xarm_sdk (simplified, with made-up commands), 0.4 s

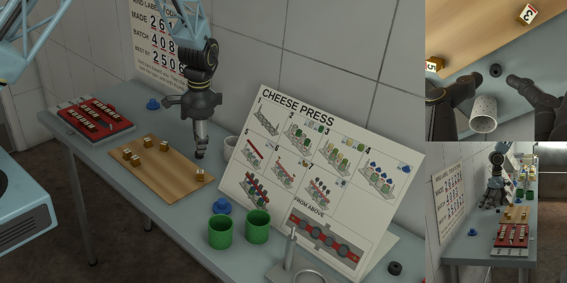R 664 9 57, 1 2 -100, 58 82 2, 39, tips 0 -35 176, 30 125 157, 0 27 178, -30 119 162. Camera -25 -728 735, 59 58 -56, 71 -71 1
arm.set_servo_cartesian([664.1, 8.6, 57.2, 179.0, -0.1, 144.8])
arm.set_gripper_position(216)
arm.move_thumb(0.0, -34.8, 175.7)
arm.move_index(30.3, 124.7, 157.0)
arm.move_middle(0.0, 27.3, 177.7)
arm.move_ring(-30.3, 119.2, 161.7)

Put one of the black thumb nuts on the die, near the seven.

arm.set_servo_cartesian([664.4, 9.5, 46.1, 179.0, -0.2, 145.3])
arm.set_gripper_position(219)
arm.move_thumb(0.0, -32.4, 175.3)
arm.move_index(30.3, 124.5, 156.2)
arm.move_middle(0.0, 30.3, 178.4)
arm.move_ring(-30.3, 124.5, 156.6)
